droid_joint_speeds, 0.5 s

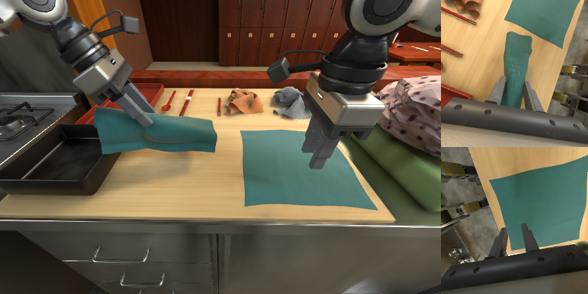R joints 124 45 -105 117 115 -89 -20, 364 -160 100, 0 0 -100, 100 -3 0, 30. L joints 119 51 -106 98 124 -71 -36, 463 152 119, 9 -46 -88, -98 -18 0, 36. Torso joints 374. Base. Head 0 40. Camera 125 0 315, 77 0 -64, 0 -100 0

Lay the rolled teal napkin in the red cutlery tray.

[0.00, 0.00, 0.00, 0.00, 0.00, 0.00, 0.00, 0.73, 0.00, 0.02, 0.01, -0.01, 0.01, 0.01, 0.01, 0.71, 0.000, 0.000, 0.000, 0.000, 0.00, 0.00]
